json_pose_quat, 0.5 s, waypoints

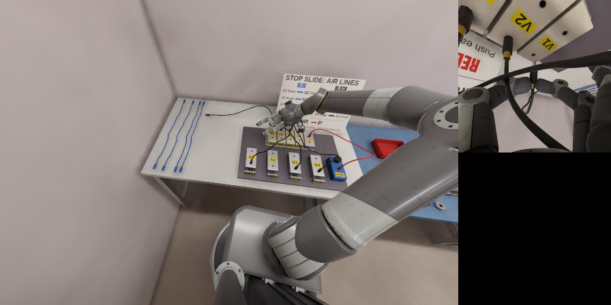R 654 59 921, 28 49 -82, -76 64 13, 4, tips 0 -17 160, 30 92 177, 0 11 161, -30 93 177. Base. Head 13 57. Camera 8 172 1547, 53 12 -84, 22 -98 0
{"arm": {"position": [0.654, 0.059, 0.921], "rotation": [0.239, -0.384, 0.874, 0.177], "gripper": 0.004, "thumb": [0.000, -0.017, 0.160], "index": [0.030, 0.092, 0.177], "middle": [0.000, 0.011, 0.161], "ring": [-0.030, 0.093, 0.177]}, "base": [0.000, 0.000, 0.000], "head": [0.220, 0.997]}

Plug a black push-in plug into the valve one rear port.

{"arm": {"position": [0.656, 0.063, 0.903], "rotation": [0.268, -0.388, 0.865, 0.169], "gripper": 0.000, "thumb": [0.000, -0.006, 0.153], "index": [0.030, 0.093, 0.177], "middle": [0.000, -0.005, 0.152]}}
